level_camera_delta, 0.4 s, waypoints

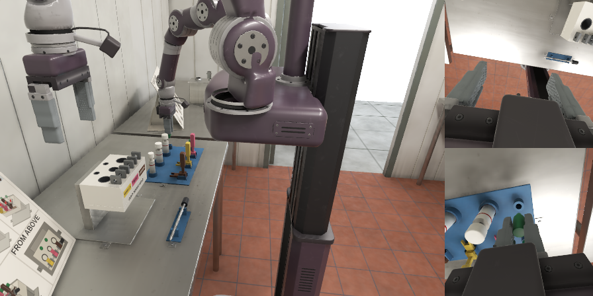R -234 526 1260, 0 100 0, 12 0 99, 19. L -262 196 493, 0 100 0, 12 0 99, 94. Base. Camera 624, 1 44 90, 100 -2 0

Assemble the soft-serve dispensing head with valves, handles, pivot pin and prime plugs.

R485417442499500499481 L500500500500500500500 B500500500
